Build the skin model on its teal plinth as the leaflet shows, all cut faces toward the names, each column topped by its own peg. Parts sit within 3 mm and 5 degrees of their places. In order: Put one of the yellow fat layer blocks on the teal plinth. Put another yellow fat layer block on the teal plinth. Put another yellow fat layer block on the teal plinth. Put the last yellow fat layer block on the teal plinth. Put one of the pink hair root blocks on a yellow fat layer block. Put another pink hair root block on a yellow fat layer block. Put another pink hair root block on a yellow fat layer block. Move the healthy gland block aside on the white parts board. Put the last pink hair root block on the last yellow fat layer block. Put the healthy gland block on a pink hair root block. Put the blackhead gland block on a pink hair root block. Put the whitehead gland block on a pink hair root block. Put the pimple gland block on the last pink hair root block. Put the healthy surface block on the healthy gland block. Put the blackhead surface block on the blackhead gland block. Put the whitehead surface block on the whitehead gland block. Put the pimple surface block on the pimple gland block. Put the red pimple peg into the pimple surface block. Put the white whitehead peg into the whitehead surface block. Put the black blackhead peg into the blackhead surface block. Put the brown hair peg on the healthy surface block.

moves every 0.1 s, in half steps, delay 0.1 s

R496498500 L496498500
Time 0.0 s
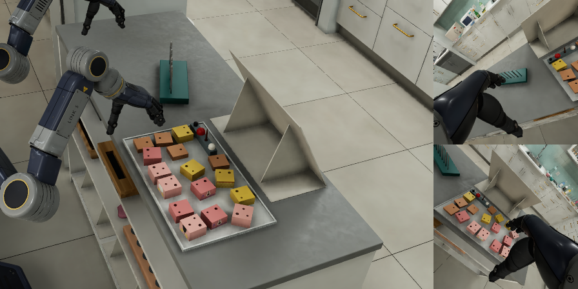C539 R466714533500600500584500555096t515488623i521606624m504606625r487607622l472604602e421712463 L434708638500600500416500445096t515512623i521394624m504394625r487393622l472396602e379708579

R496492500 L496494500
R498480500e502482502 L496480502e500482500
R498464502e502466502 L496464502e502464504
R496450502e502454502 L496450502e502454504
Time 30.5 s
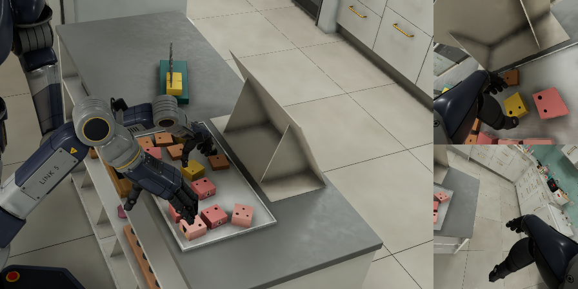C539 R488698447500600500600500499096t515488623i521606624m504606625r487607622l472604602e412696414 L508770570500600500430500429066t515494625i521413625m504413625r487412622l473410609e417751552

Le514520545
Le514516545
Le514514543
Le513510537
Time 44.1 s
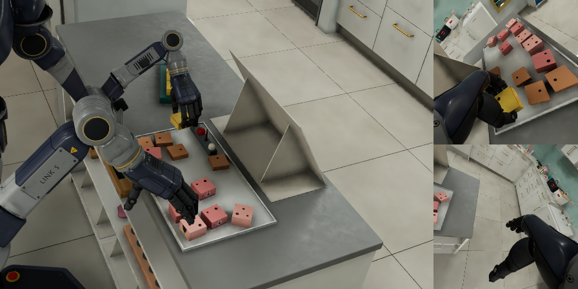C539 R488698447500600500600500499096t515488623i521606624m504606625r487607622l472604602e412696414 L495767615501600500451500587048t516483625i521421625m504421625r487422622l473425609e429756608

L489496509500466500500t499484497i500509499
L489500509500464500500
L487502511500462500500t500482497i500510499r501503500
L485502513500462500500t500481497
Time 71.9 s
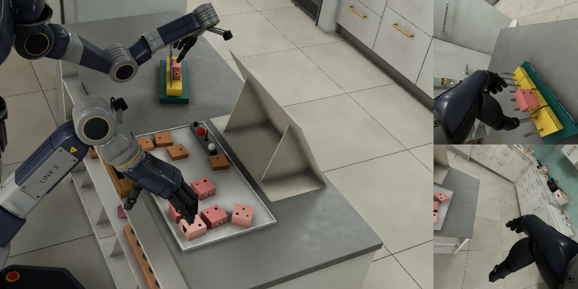C539 R488698447500600500600500499096t515488623i521606624m504606625r487607622l472604602e411696414 L490750684460591497507500400070t515497625i521408625m504416624r488413621l473412609e446731628

Lt500511498i496491498m502525460r503536454l506545459
Lm501510476r502517461l501522454
Ll500503469
Lm500501495l500497490
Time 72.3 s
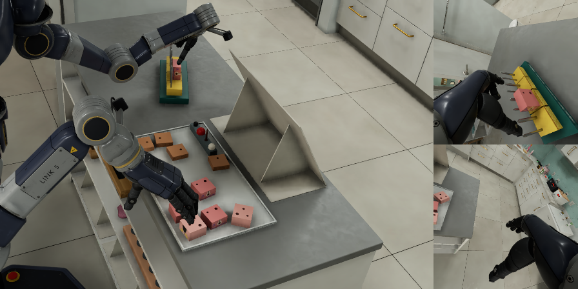C539 R488698447500600500600500499096t515488623i521606624m504606625r487607622l472604602e412696414 L490751684459591497507500400071t515511623i515395624m506455579r490460574l479463573e446731628

Lr500500497l501500495
Ll501500498
hold
Ll500500499
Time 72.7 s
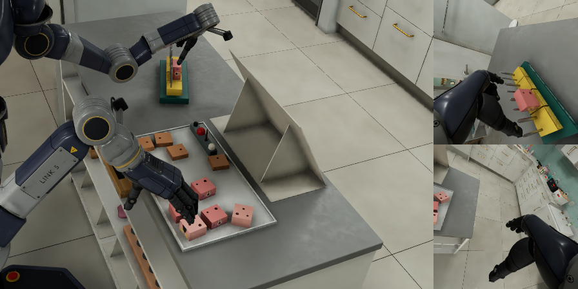C539 R488698447500600500600500499096t515488623i521606624m504606625r487607622l472604602e412696414 L490751684459591497507500400072t515512623i515395624m506456574r490460566l479461560e446731628

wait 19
Lt500496501i500504501
Lt500484502i500516502
Lt500483501i500517501
Lt500496501i500504501
Lt500492500i500507500m500500499r500499498l500500499
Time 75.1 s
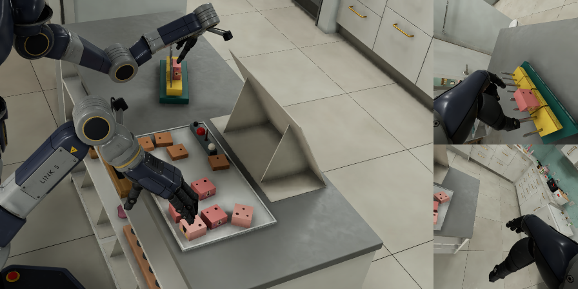C539 R488698447500600500600500499096t515488623i521606624m504606625r487607622l472604602e412696414 L490751684459591497507500400049t515497624i515411625m506456574r490460566l479461559e446731628

Lt500498500i500502500m501500500r500499500l501500500
Lt500490500i500509500m500500499r500500499l500500499
Lt501486499i501513499m500500497r500500497l500500497
Lt500501500i500499500m500501500r500500499l501500500
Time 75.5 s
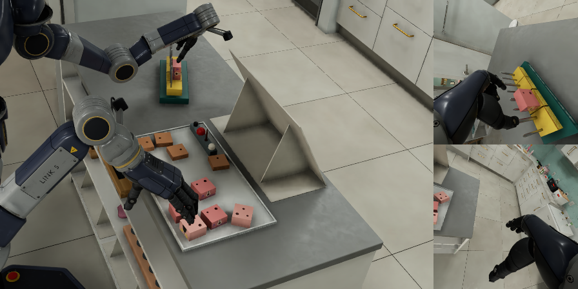C539 R488698447500600500600500499096t515488623i521606624m504606625r487607622l472604602e412696414 L490751684459591497507500400041t515492625i515416626m506456573r490460565l479461559e446731628

L497508506t500505500m500500502r500500502l500500501
L497520510500498500500i499492500m500500502r500500502
L497530510r500500501l500500501
L497534506
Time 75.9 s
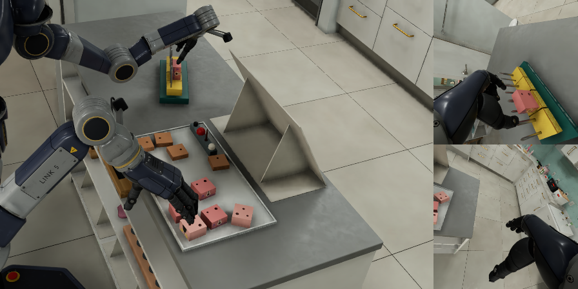C539 R488698447500600500600500499096t515488623i521606624m504606625r487607622l472604602e412696414 L490753685459591497507500400043t515493625i515413626m506456574r490460566l478461559e446731628

L498538502
L498536500i500501500
L498528500t500491500i500510500
L498520500t500490500i500511500
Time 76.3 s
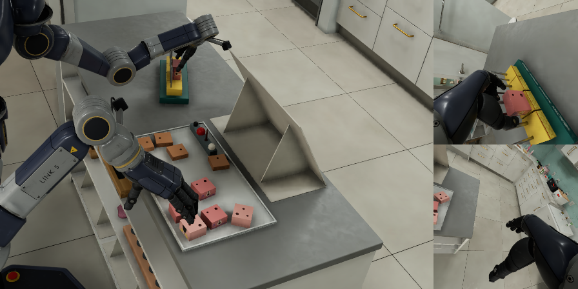C539 R488698447500600500600500499096t515488623i521606624m504606625r487607622l472604602e412696414 L490762686459591497508500400044t515494625i515414625m506456574r490460566l479461559e444733627

L498510500t500490500i500504500
Lt500498500i500503500
Li501506499
Lt501493499i502514498m500500497r500500498l500500498
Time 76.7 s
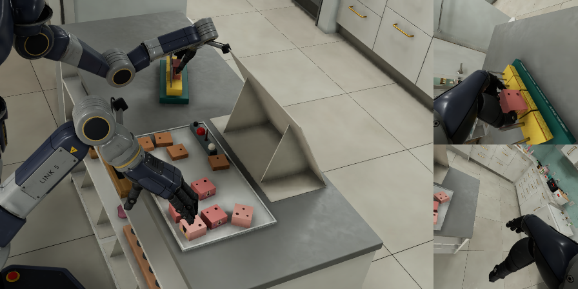C539 R488698447500600500600500499096t515488623i521606624m504606625r487607622l472604602e412696414 L490763686459591497508500400032t515486625i515421626m506456574r490460566l479461559e444734626

Lt501485498i502518497r500500497
Lt501483497m500500497l501500497
Lt501481497i501517497m500500497r500500497
L500488500m500500497r500500497l501499498
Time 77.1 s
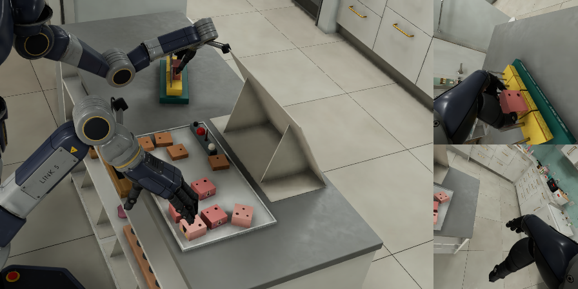C539 R488698447500600500600500499096t515488623i521606624m504606625r487607622l472604602e412696414 L490764686459591497508500400031t515486624i516424625m506456571r490460563l479461557e444734626

L502474500m500500497l501499498
L502448500t501483498m500500497r500500497l500500498
L500426500t501484498i502517497m500500497l500500498
L496418500i502516497m500500497r500499497l500500498
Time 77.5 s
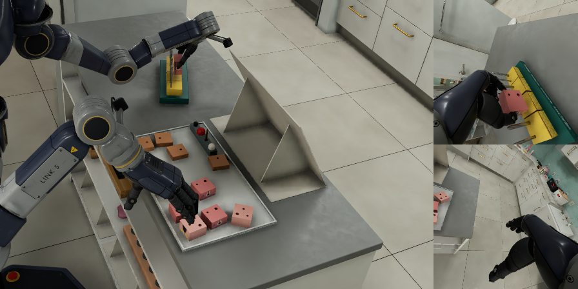C539 R488698447500600500600500499096t515488623i521606624m504606625r487607622l472604602e412696414 L491756686459591497508500400031t515486625i515424625m506456567r490460560l479460554e445732627

L490424499t501485498i502515498m500500497l500499498
L478444498499502492500t501486498i501514498m500499498
L464466499498502482500t501487498m500499498r499499499l500499499
L452484498496504476500t501488499i501513498l500499499e461542508
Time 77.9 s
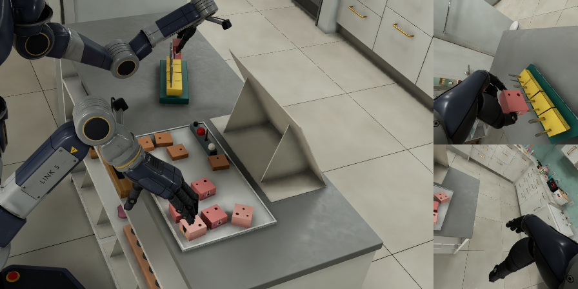C539 R488698447500600500600500499096t515488623i521606624m504606625r487607622l472604602e411696414 L488742685464593497507499400031t515486625i515424626m506456563r490459557l479459552e446728629

L444490497497504472500t500489499i501512498r500499499
L440496497497504468500i501511498r500499499
L436498496497504468500r500498499
L434502496497504468500t501487498
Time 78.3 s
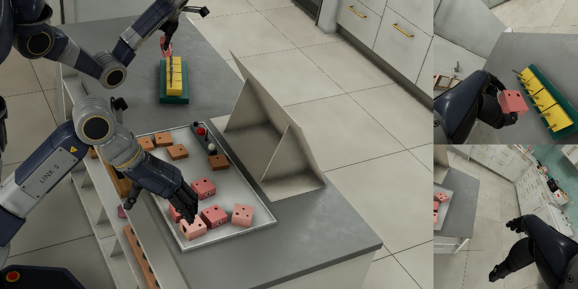C539 R488698447500600500600500499096t515488623i521606624m504606625r487607622l472604602e411696414 L477741685486599496503496400032t515487625i515425625m506455563r490458556l478458551e437739630

L434508498497504466500t501486498i502512498
L434516498497504464500i502513498
L436522496497504464500t501486498i502514498
L440530497497504464500
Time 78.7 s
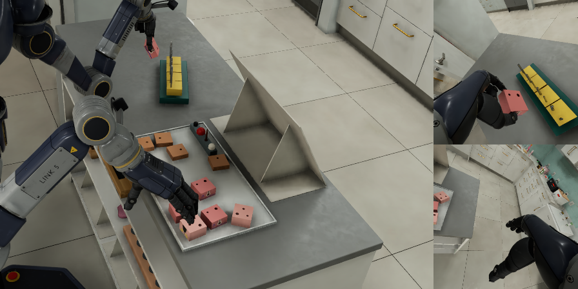C539 R488698447500600500600500499096t515488623i521606624m504606625r487607622l472604602e412696414 L464743684512599494498494400032t515486624i515424625m506455562r490457556l478458551e426750626

L444538497497506464500
L446544497499504464500
L448548497499504464500
L448548497499504464500t501487499
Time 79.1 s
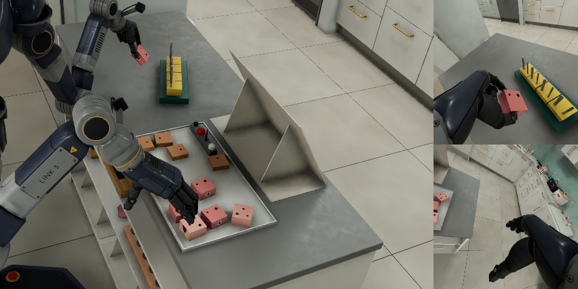C539 R488698447500600500600500499096t515488623i521606624m504606625r487607622l472604602e412696414 L453752683538592492493494400031t515486624i515424626m506455562r490457556l478458551e414760615

L450546497501504464500
L452546498501504464500
L454546498501502466500t501487499i501513498
L456548498501502468500t501488498i501512498
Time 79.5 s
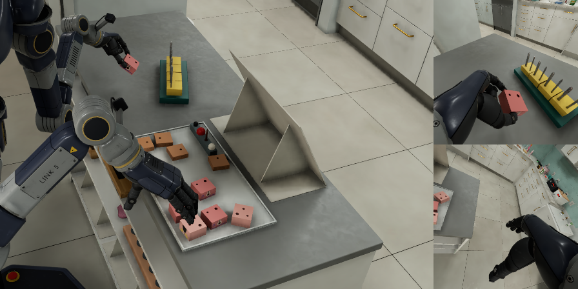C539 R488698447500600500600500499096t515488623i521606624m504606625r487607622l472604602e412696414 L444762683561579491489497401032t515486625i515425626m506455562r490457556l478458551e401766601

L462550499501502468500
L472548499500502476500
L484546499t501487499
L494530499
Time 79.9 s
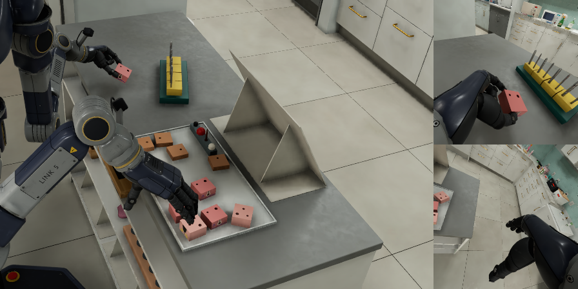C539 R488698447500600500600500499096t515488623i521606624m504606625r487607622l472604602e412696414 L437772682575566490487500401032t515486624i515424625m506455562r490457556l478458551e395767590

L498512500
hold
hold
L498510500
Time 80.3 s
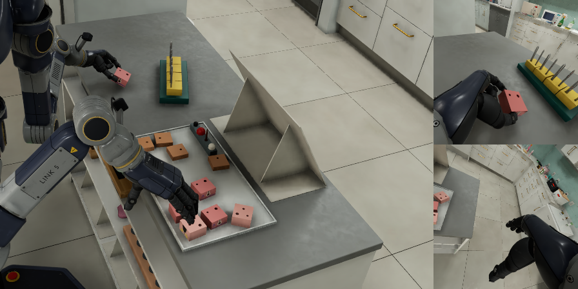C539 R488698447500600500600500499096t515488623i521606624m504606625r487607622l472604602e412696414 L437775682575566490487500401032t515486625i515424625m506455562r490457556l478458551e394767589

L498520500
L498524500
L494520501
L492516503
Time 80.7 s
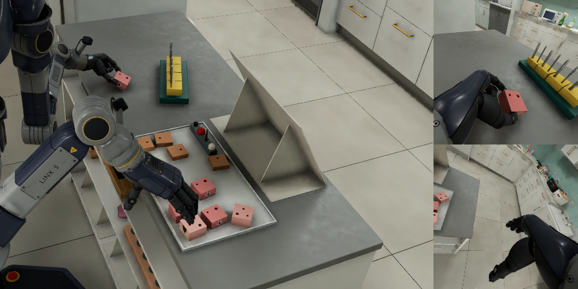C539 R488698447500600500600500499096t515488623i521606624m504606625r487607622l472604602e412696414 L437779682574566490487500401032t515486625i515424625m506455562r490457556l478458551e393767587

L488512503
L490512501
L492510501
L494506501
